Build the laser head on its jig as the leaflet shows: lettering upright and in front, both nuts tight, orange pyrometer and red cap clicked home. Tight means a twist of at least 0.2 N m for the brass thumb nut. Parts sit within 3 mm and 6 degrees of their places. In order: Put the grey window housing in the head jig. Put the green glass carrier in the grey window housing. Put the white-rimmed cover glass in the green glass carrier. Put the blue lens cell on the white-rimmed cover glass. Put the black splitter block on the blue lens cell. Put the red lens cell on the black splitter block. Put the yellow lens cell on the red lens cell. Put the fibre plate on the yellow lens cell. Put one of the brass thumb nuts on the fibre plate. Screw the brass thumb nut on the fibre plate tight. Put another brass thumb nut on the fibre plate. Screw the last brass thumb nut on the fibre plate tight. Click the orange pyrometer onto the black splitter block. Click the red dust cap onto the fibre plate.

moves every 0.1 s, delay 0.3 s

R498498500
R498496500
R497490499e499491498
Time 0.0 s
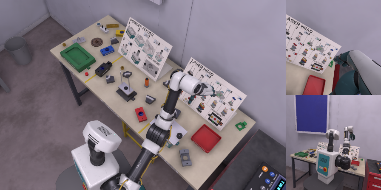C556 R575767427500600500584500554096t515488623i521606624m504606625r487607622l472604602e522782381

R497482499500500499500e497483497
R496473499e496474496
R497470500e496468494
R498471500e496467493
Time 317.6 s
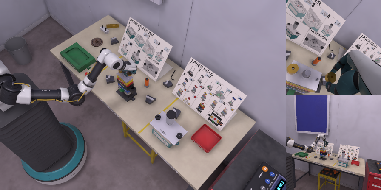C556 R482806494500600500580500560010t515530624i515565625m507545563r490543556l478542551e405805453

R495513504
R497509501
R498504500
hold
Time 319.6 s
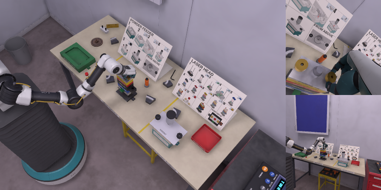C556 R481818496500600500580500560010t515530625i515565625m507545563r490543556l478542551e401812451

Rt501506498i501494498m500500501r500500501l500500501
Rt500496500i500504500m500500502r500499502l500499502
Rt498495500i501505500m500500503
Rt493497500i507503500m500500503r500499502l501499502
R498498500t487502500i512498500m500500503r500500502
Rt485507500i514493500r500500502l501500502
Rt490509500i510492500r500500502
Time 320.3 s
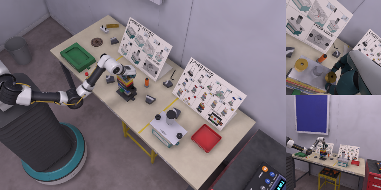C556 R481819496500600500580500560016t513526624i517569625m507544566r490542558l478541553e401812452

Rt498510500i502491499m500500501
Rt507512499i496489498
Rt511513499i493487497m500500501r500500501
Rt511507499i494490497m500500501l500500501
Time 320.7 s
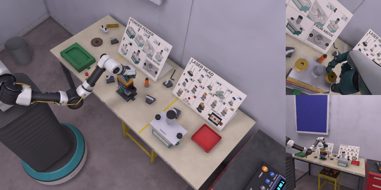C556 R481818496500600500580500560004t499534625i531561625m507544568r490542560l479541554e401812451

Ri494491497
Rt511507498i494491496
Rt512507498i493491496m500500501
Rt513508497i493491496
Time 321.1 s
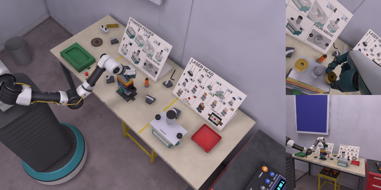C556 R481818496500600500580500560002t503536625i528560626m507544569r490542561l479541555e401812451

Rt513509497i493490496
Rt512511496i493489496
Rt511512496
Rt509513496
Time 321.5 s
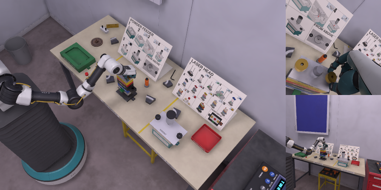C556 R481818496500600500580500560008t508531625i522564626m507544570r490542561l478541555e401812451

Rt504499500i498501500
Rt502496500i499504500
Rt501495500i499504500
Rt496497500i504503500
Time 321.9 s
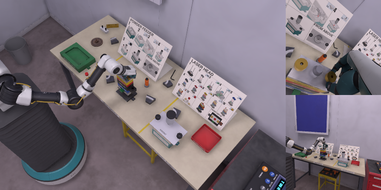C556 R481819496500600500580500560010t515530625i515566626m507544570r490542561l478541555e401812451

Rt489500500i510499500r500500501
Rt484505500i515495500
Rt485508500i513492500
Rt493509500i506491499
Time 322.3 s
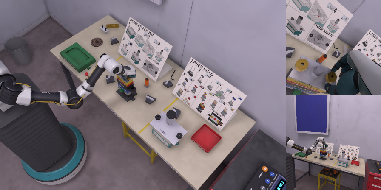C556 R480818496500600500580500560016t512526625i519570626m507544570r490542561l478541555e401812451

Rt503512499i498489498
Rt510513499i493487497
Rt512508499i493490497
hold
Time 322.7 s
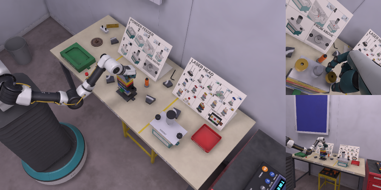C556 R481818496500600500580500560005t498533625i531562625m507544570r490542562l479541555e401812451

Rt511507499
Rt510508498i494490496
Rt511508497i493490496
Rt512509497i493490496
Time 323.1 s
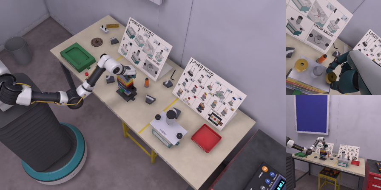C556 R481818496500600500580500560003t504535625i527562626m507544570r490542562l479541555e401812451

Ri494489496
Rt511511496i495488496
Rt509512496
Rt504499500i496500500
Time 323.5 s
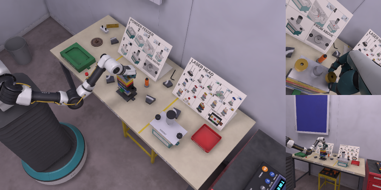C556 R481818496500600500580500560008t510531625i520565626m507544570r490542562l479541555e401812451

Rt502497500i498503500
Rt501495500i499505500
Rt499496499i502503499
Rt492498500i508501500
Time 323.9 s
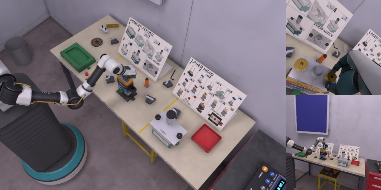C556 R481818496500600500580500560011t515529625i515566626m507544570r490542562l479541555e401812451

Rt485503500i513497500
Rt484508500i515493500
Rt490509500i510492500
Rt499511500i501490499
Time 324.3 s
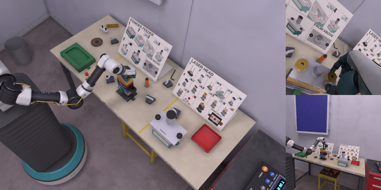C556 R480818496500600500580500560016t512525625i519569626m507544570r490542562l479541555e401812451

Rt508513499i495488497
Rt511513498i493487496
Rt511507499i494491497
Ri494491497
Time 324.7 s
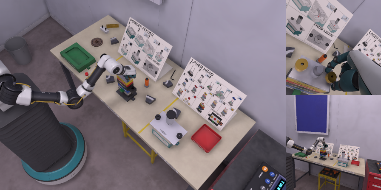C556 R481818496500600500580500560002t500535625i530560625m507544570r490542562l479541555e401812451

Rt511506499i493492497
Rt511507498i493491496
Rt512508497i493491496
Rt513510496i494490496
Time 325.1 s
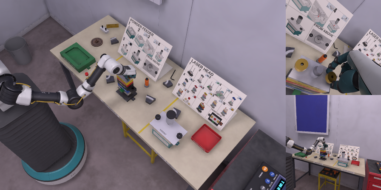C556 R481818496500600500580500560002t503535625i528561626m507544570r490542562l479541555e401812451

Rt512511496i494489496
Rt511513496
hold
Rt503499500i498502500
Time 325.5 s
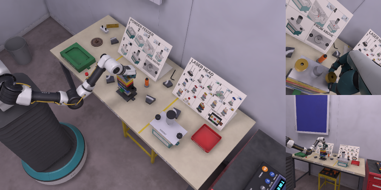C556 R481818496500600500580500560009t510531625i520564626m507544570r490542562l479541555e401812451

Rt502496499i499505500
Rt500496499
Rt494497500i505502500
Rt487501500i512498500
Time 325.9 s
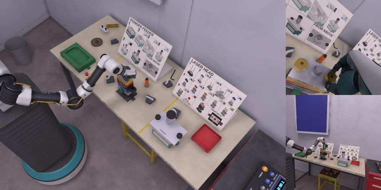C556 R481818496500600500580500560012t516529625i515566626m507544570r490542562l479541555e401812451

Rt483506500i515494500
Rt487509500i512492500
Rt496510500i504491499
Rt505512499i497489498
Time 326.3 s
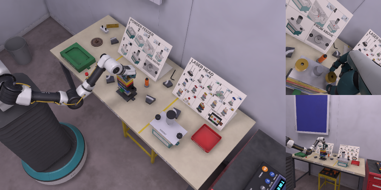C556 R481818496500600500580500560014t505527625i526567626m507544570r490542562l479541555e401812451

Rt510513499i493487497
Rt511507499i494490497
Ri494490497
Rt511507499
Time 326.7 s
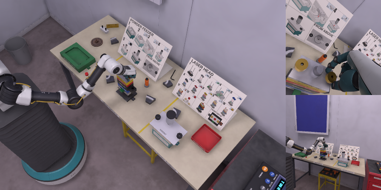C556 R481818496500600500580500560001t501537625i530560626m507544570r490542562l479541555e401812451

Rt512507498i493491496
Rt513508498i493491496
Rt513509497i492490496
Rt513510497i494489496
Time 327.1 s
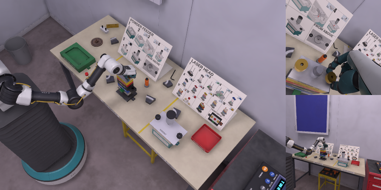C556 R481818496500600500580500560004t503534625i527562626m507544570r490542562l479541555e401812451

Ri495488496
Rt510513496i497487496
Rt505499500i497500500
Rt503496500i498503500
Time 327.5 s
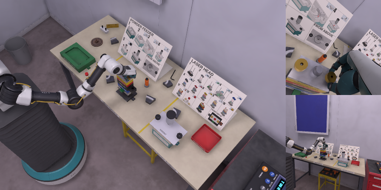C556 R481818496500600500580500560009t512531625i518566626m507544570r490542562l479541555e401812451

Rt501495500i499504500
Rt497496499i502503499
Rt490499499i509500499
Rt485504500i515496500
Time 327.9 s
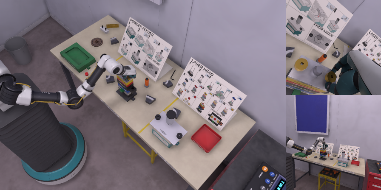C556 R481818496500600500580500560013t516528625i515568626m507544570r490542562l479541555e401812451

Rt485508500i515493500
Rt492509500i508492500
Rt501511499i499489498
Rt509513499i494487497
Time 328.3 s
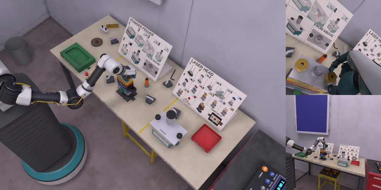C556 R481818496500600500580500560012t502528625i529566626m507544570r490542562l479541555e401812451

Rt510512499i493487497
Rt510507500i494491498
Rt511506499i494492497
Ri494491496
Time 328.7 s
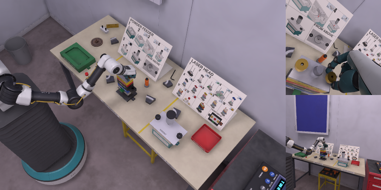C556 R481818496500600500580500560000t502537625i529559625m507544570r490542562l479541555e401812451

Rt511508497i493491495
Rt511509497i493490496
Rt512510496i493490496
Rt511511496i495489496
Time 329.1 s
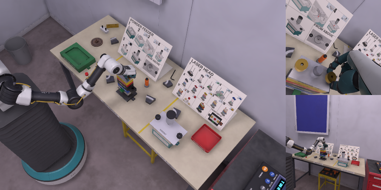C556 R481818496500600500580500560005t506534625i525562626m507544570r490542562l479541555e401812451

Rt510512496
Ri499487497
Rt502497500i498502500
Rt501495500i498505500
